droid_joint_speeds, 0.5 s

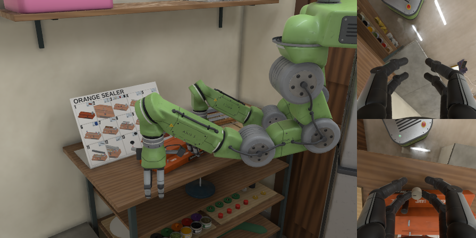R joints -21 -13 53 78 105 165 56, 438 -58 67, -1 0 -100, 34 94 0, 35, tips 18 -26 146, 18 25 147, -18 18 147, -18 -18 147. L joints 25 -26 90 55 105 165 15, 423 361 144, 0 0 -100, -43 90 0, 35, tips 18 25 147, 18 -25 147, -18 -25 147, -18 25 147. Torso joints 691. Base. Camera 16 1102 716, 37 -84 -38, -92 -40 -1

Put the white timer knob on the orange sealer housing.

[0.01, -0.02, 0.01, 0.01, 0.01, 0.00, -0.01, 0.72, 0.000, 0.000, 0.000, 0.000, 0.000, 0.000, 0.000, 0.000, 0.000, 0.000, 0.000, 0.000, -0.01, -0.03, 0.02, 0.01, -0.01, 0.01, 0.01, 0.72, 0.000, 0.000, 0.000, 0.000, 0.000, 0.000, 0.000, 0.000, 0.000, 0.000, 0.000, 0.000, 0.000, 0.049, 0.147, -0.009]
